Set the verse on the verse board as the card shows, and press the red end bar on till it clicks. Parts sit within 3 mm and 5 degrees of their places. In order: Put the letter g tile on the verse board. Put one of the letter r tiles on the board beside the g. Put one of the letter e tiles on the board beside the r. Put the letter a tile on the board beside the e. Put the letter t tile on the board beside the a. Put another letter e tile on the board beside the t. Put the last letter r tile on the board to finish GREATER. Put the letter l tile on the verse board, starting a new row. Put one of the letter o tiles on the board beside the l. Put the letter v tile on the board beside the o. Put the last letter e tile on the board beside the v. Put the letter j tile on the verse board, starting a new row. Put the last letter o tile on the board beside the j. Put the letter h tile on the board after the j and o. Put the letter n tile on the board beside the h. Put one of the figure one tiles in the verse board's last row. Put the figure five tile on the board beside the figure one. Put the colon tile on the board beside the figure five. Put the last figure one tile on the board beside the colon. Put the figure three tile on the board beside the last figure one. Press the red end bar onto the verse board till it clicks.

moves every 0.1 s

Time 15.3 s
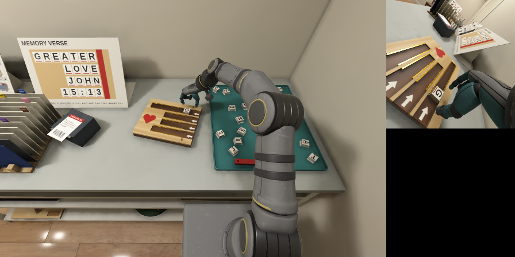C553 R498642390501600502405500531030t513511605i512570606m506536558e543572312 E500553

R550489536506530497500m500501504
R559494543508536496500m500501503
R565497548508540494500m500500502
R567499550508542493500
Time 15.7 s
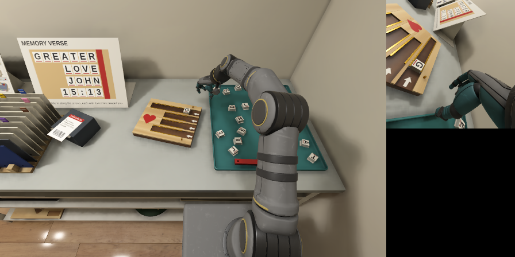C553 R517640404507599508425500567033t513508605i512571606m506537562e545571311 E500553

R566500549507541492500
R563502547506539492500
R554507541505534493500
R544512534504527494500
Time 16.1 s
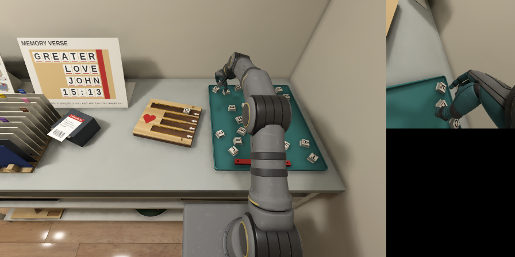C553 R537641418518598507458501591033t513508605i512571606m506536562e541577315 E500553

R531515526503519495500
R521514519502512496500
R511511512
R506507507501503499500
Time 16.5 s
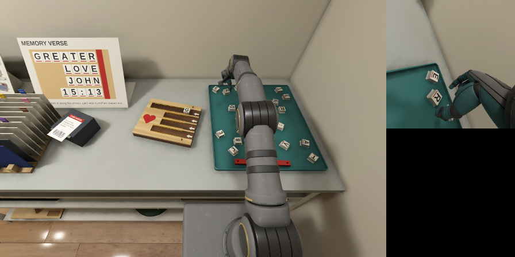C553 R544645424523597506471500596033t513508605i512571606m506536562e539585320 E500553

hold
hold
hold
hold
R500509501t499504500i500497500
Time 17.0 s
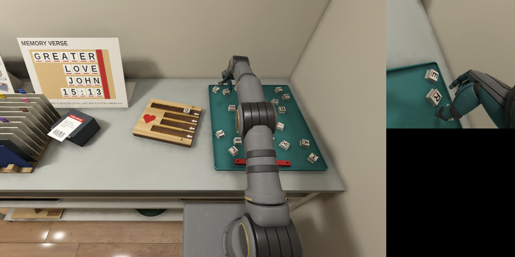C553 R544646425523597507472500596033t513508605i512571606m506536562e539587320 E500553

R499517502
R499522503t500504500
R500521502t500504500i500496500
R500517501500501500500t500504500i500495500
